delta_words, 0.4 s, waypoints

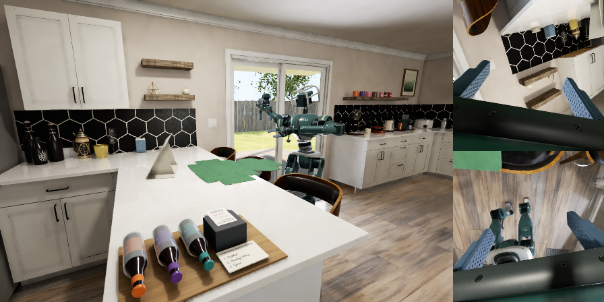R 373 107 2029, 0 100 0, -67 0 74, 110. L 387 222 1789, -84 24 49, -54 -46 -71, 110. Base. Camera 466, 0 20 98, 100 1 0

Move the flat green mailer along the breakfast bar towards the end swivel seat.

R right 0 L right 15 down 44 away 11 tipaway 48 ccw 13 tipright 6
